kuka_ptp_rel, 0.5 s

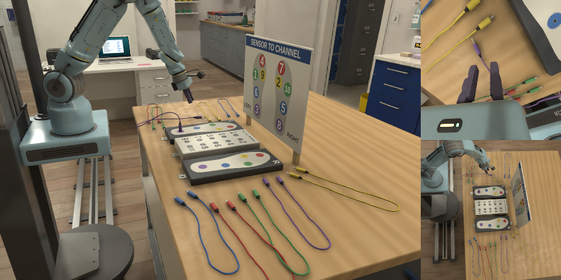R joints 24 34 41 126 -89 39 -84, 520 21 96, 33 -16 -93, -44 -90 0, 23. Torso joints 515. Base. Camera 205 -1212 480, 28 87 -41, 95 -31 0

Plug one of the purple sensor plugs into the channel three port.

PTP_REL {A1 -4.67, A2 4.91, A3 -4.23, A4 4.66, A5 -34.31, A6 2.50, A7 23.03}
